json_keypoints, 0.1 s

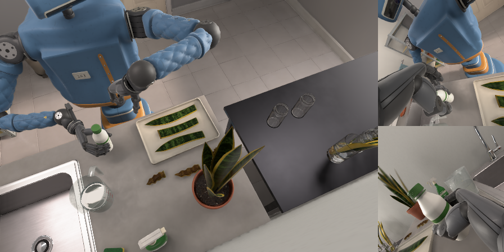R 428 -1 268, 27 95 -19, 96 -26 7, 31, tips 17 21 123, 25 68 124, 6 70 125, -15 75 121. L 405 129 446, 18 -15 -97, 78 62 5, 59, tips 17 -9 123, 27 -85 124, 6 -84 124, -13 -40 67. Camera 893 224 1134, -45 11 -89, 27 96 -1
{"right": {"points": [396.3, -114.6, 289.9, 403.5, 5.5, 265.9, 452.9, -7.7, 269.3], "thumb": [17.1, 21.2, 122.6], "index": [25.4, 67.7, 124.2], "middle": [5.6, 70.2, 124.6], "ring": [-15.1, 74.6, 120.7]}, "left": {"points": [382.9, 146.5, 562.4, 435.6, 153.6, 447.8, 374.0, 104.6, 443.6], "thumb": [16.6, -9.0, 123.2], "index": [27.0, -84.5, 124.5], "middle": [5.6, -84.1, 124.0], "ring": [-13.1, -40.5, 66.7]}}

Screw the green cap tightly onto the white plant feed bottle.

{"right": {"points": [398.2, -91.1, 272.6, 402.4, 29.0, 255.9, 438.1, 22.3, 256.5], "thumb": [20.2, 46.6, 115.8], "index": [24.5, 52.3, 119.5], "middle": [5.6, 63.3, 122.7], "ring": [-15.1, 71.3, 120.3]}, "left": {"points": [382.4, 180.3, 573.1, 429.8, 195.1, 456.9, 373.8, 139.2, 453.9], "thumb": [16.7, -8.8, 123.2], "index": [27.3, -84.7, 124.5], "middle": [5.6, -84.3, 124.0], "ring": [-13.1, -40.5, 66.8]}}
